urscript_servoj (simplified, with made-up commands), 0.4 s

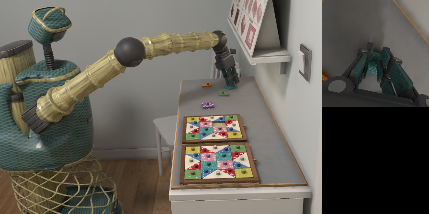R joints 123 4 60 67 -54 -63 17, 903 168 45, 27 20 -94, 58 -82 0, 19. Torso joints 348. Base. Camera 904 -1588 629, -19 91 -37, 98 17 -9
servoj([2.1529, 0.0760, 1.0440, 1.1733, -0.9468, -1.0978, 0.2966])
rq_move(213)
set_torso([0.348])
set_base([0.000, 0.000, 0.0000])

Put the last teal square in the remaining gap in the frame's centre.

servoj([2.1595, 0.0727, 1.0471, 1.1617, -0.9385, -1.1097, 0.2900])
rq_move(255)
